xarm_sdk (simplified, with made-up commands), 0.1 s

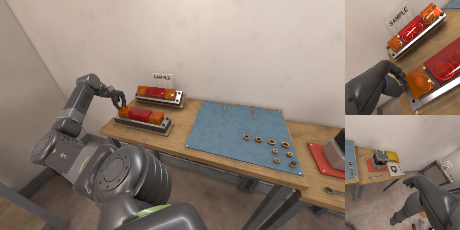R 431 -57 338, 0 0 -100, 100 0 0, 96, tips 15 -12 123, 21 106 124, 4 106 125, -13 107 122, -28 104 102. L 4 803 62, 2 -1 -100, -71 -70 -1, 7, tips 15 -33 125, 24 -54 126, 6 -55 126, -10 -42 58, -21 -40 53. Base. Head 69 36. Camera 62 85 485, 25 76 -61, 93 -36 -7
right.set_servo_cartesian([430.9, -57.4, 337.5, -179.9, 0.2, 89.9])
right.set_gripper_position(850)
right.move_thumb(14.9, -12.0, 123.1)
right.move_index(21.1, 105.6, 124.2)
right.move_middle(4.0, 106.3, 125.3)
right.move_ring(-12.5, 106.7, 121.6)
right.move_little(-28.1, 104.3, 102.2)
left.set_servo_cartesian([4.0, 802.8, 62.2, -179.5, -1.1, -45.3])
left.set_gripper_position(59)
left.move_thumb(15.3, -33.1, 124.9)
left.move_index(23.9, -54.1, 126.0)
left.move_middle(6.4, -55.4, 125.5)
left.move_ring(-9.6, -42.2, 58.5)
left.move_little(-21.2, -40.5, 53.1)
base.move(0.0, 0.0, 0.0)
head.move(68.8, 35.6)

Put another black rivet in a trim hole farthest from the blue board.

right.set_servo_cartesian([430.9, -57.5, 337.5, -179.8, 0.2, 89.9])
left.set_servo_cartesian([3.5, 802.5, 61.3, -179.4, -1.0, -45.3])
left.set_gripper_position(0)
left.move_thumb(16.9, -43.1, 121.7)
left.move_index(22.3, -47.4, 123.2)
left.move_middle(5.8, -51.6, 123.8)
left.move_ring(-9.7, -42.3, 58.7)
left.move_little(-20.7, -40.3, 54.1)
